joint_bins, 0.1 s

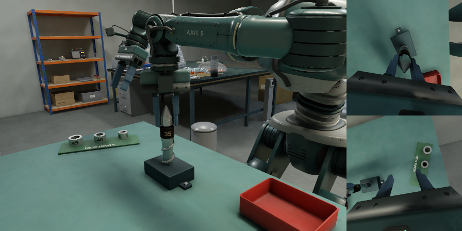R joints 117 71 -112 119 -101 67 45, 484 -301 212, 49 5 -87, 10 -100 0, 59. L joints 87 1 -83 77 85 -96 138, 453 -69 151, 0 1 -100, -89 46 0, 31. Torso joints 392. Base. Camera 733 431 333, -49 -82 -28, -85 52 -3

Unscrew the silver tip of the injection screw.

128 128 128 128 128 128 128 138 130 128 125 128 130 130 148 0 129 128 128 128
